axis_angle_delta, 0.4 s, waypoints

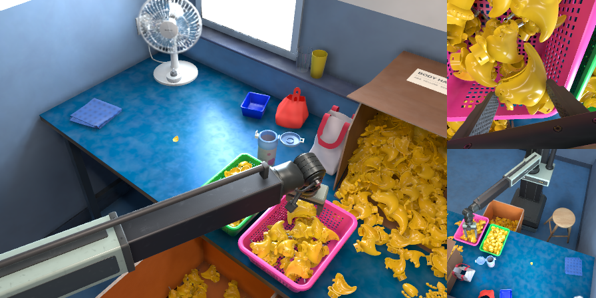R 930 -304 99, 33 12 -93, -29 96 2, 78. Camera 165 -649 1065, 56 48 -67, 65 -76 -1

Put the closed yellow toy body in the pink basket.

position: -0.1 0.0 -1.1; rotation: -0.41 0.00 0.91 0.4; gripper: 7.2
